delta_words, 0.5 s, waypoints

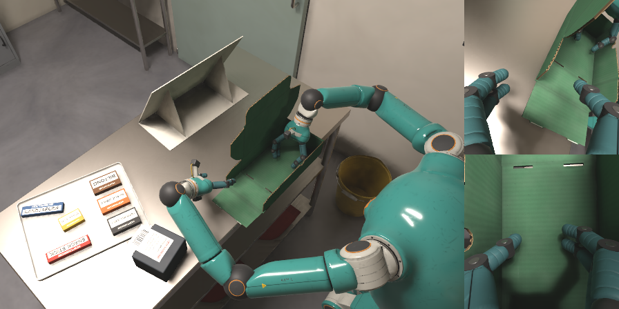R 188 1127 851, -30 88 -36, -76 1 65, 56, tips 0 -37 146, 12 36 146, -12 36 147. L -47 1085 732, 50 61 61, 87 -37 -34, 91, tips 0 54 145, 12 -53 147, -12 -53 146. Base. Camera 1158, 0 79 61, 100 0 0

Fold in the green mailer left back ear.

R down 17 tipaway 0 open 1t500500500i500500500m500500500 L right 0 open 1t500500500i500500500m500500501
